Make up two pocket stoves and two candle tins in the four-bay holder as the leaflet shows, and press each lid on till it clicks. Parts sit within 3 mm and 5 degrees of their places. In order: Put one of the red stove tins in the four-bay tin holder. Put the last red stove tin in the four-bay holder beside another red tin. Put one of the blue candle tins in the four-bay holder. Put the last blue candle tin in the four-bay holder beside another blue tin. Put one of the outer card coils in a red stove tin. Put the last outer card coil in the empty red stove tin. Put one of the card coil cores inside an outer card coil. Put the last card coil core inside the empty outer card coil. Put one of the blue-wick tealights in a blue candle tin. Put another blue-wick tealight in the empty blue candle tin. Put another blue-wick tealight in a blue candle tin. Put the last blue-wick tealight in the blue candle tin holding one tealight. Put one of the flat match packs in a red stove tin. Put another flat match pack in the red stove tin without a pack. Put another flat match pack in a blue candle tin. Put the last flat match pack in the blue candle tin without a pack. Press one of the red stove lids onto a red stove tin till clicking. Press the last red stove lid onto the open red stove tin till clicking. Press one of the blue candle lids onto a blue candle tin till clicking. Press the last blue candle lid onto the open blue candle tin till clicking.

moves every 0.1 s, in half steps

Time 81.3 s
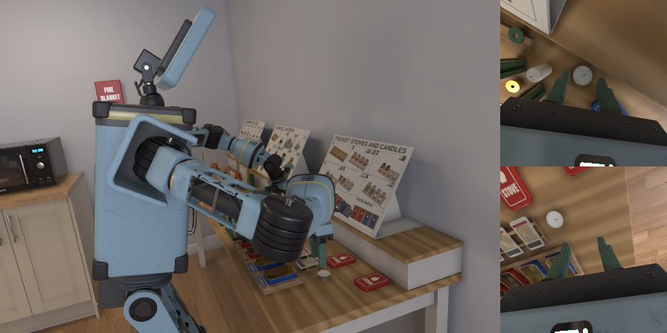C513 R536622457500600500519500402045e507562386 L530636611522596515558500418045e451547620

hold
L501500498501500498500
hold
hold
hold
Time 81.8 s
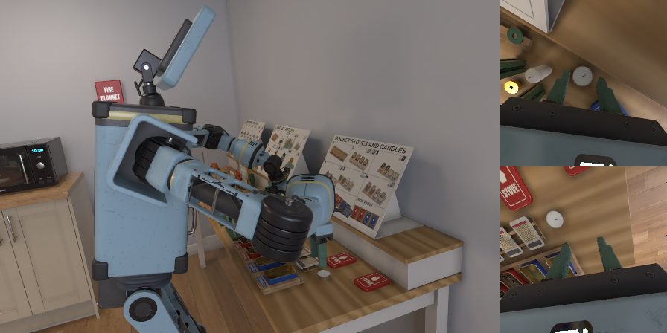C513 R536622457500600500519500402045e507562386 L530636611522596516558500418045e451547619

hold
hold
L501500498
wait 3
L499514502
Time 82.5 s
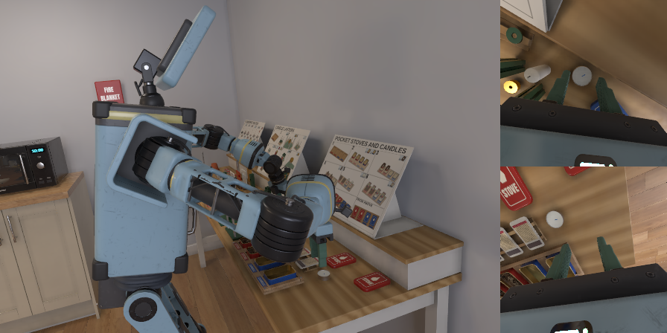C513 R536622457500600500519500402045e507562386 L530636611523596516558500418045e451547619

L497528501
L497530501
L500522500
L500512500
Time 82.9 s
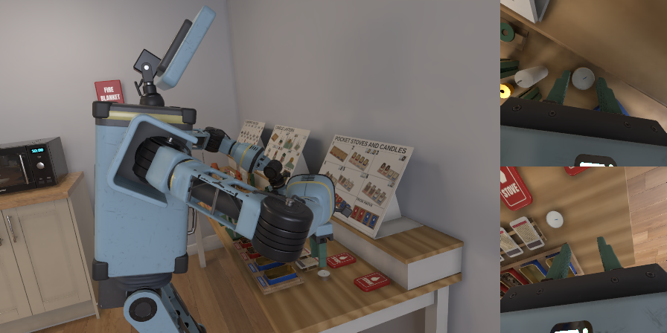C513 R536622457500600500519500402045e507562386 L530642611522596516558500418045e452550618

L498508499
hold
hold
L502500501500500500489
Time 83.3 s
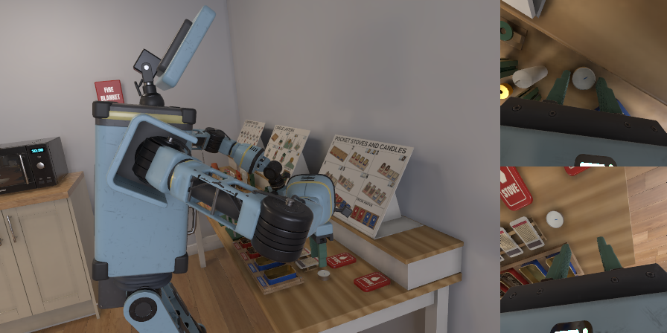C513 R536622457500600500519500402045e507561386 L530642611522596516558500418045e452551618

hold
L500500500
hold
hold
L500500500500500500496
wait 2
L500482500
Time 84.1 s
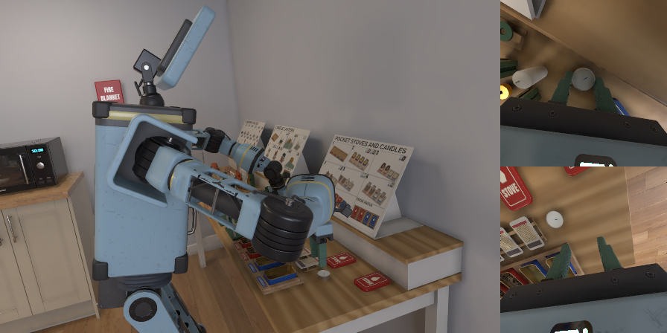C513 R536622457500600500519500402045e507562386 L530642611522596516558500418036e452551618

L500458500500500500505e494472511
L500426500499506502500e488454517
L499408491499512504500e483448520
L491426451497520503500e490458512
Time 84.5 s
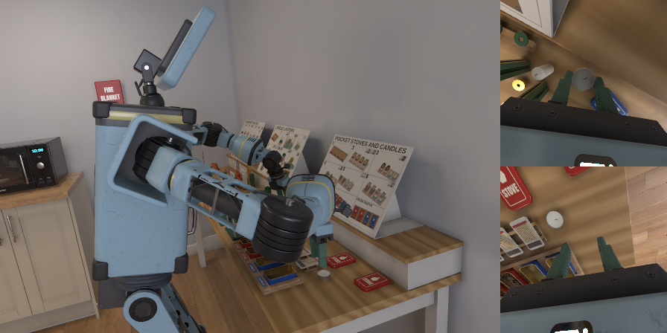C513 R536622457500600500519500402045e507562386 L530628611523596515554500416036e449543621

L479462407499526504500
L475490383499528502500
L474500378499528502500
L474506378499528502500e530500478
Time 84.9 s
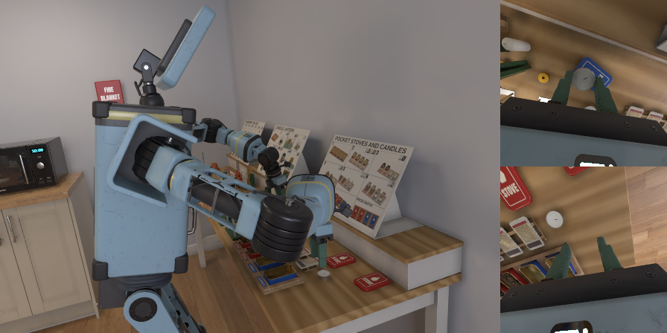C513 R536622457500600500519500402045e507562386 L526623591523597510539500408036e451540620

L473506380499528502500e536498472
L474506378497528501500e538504466
L474504378497528501500e539506462
L473504380497528501500e544508455
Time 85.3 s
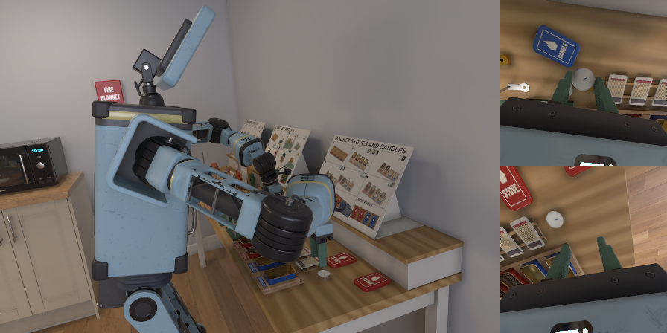C513 R536622457500600500519500402045e507561386 L520625561524597504516500401036e460540613

L473506380500528500500e546512449
L476504379498530499500e547512444
L474504378498530499500e547512437
L473506380499528497500e545516431
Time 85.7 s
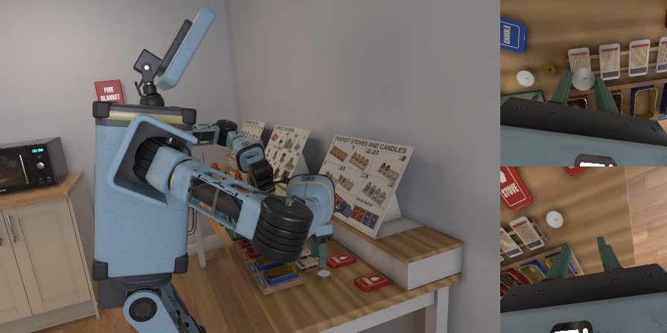C513 R536622457500600500519500402045e507562386 L515626535524597498494499400036e470543601

L473504380499528497500e543516425
L473508380499528497500e540516420
L476510385499526497500
L480512399499524497500
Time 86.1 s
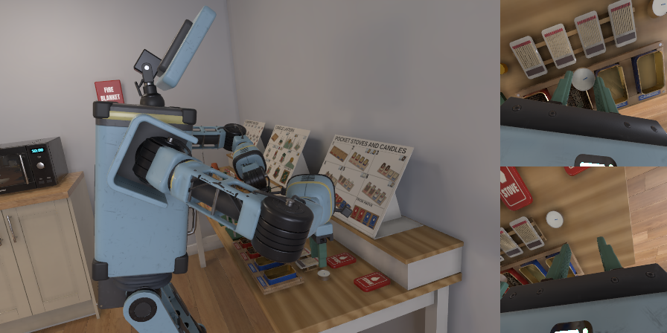C513 R536622457500600500519500402045e507562386 L510627509525597493474499403036e479547584

L482516419499520497500
L487520448499514497500
L494520473
L499512491500502500500
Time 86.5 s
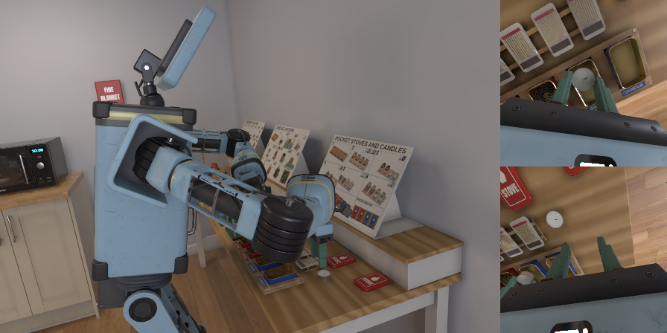C513 R536622457500600500519500402045e507562386 L507631497526596490464499407036e482551574

hold
hold
hold
hold
L500504500500506500500
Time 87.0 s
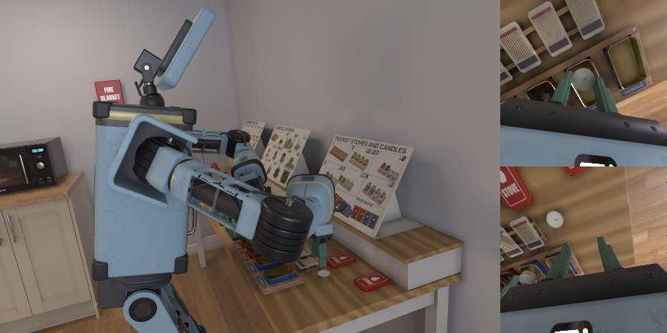C513 R536622457500600500519500402045e507562386 L507632496525596489463499407036e482551574

L501508498500510500500
L501510498500510500500
L501510498500508500500
L500514500e499500496
